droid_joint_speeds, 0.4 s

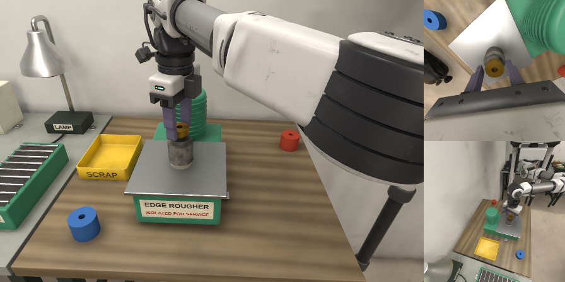R joints -45 100 84 108 78 92 -41, 705 -81 192, 0 0 -100, -39 -92 0, 48. Torso joints 647. Base. Camera 636 405 480, 0 -84 -55, -100 -1 2

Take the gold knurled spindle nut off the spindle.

[0.01, -0.12, -0.08, 0.00, 0.09, 0.11, 2.16, 0.56, 0.000, 0.000, 0.000, 0.000]
